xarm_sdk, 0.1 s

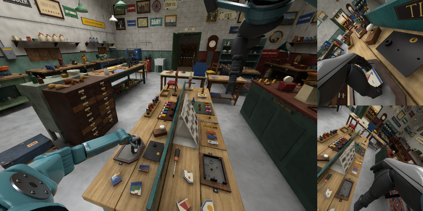R 484 46 589, 0 0 -100, 100 0 0, 96, tips 15 -12 123, 21 106 124, 4 106 125. L 490 488 25, 0 0 -100, -96 -27 0, 66, tips 15 -6 124, 21 -87 125, 4 -87 125. Base. Camera 108 50 663, 74 48 -47, 55 -84 0
right.set_servo_cartesian([483.7, 45.8, 588.6, -180.0, 0.0, 90.0])
right.set_gripper_position(850)
right.move_thumb(15.0, -12.0, 123.1)
right.move_index(21.2, 105.6, 124.3)
right.move_middle(4.0, 106.3, 125.3)
left.set_servo_cartesian([490.0, 487.5, 24.7, 180.0, 0.0, -74.3])
left.set_gripper_position(584)
left.move_thumb(14.9, -6.4, 124.2)
left.move_index(20.7, -87.1, 125.4)
left.move_middle(4.3, -87.5, 125.4)
base.move(0.0, 0.0, 0.0)

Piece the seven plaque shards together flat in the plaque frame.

left.set_servo_cartesian([490.0, 487.4, 24.7, 180.4, 0.1, -73.9])
left.set_gripper_position(514)
left.move_thumb(14.8, -11.3, 124.2)
left.move_index(20.7, -82.2, 125.3)
left.move_middle(4.3, -82.6, 125.4)
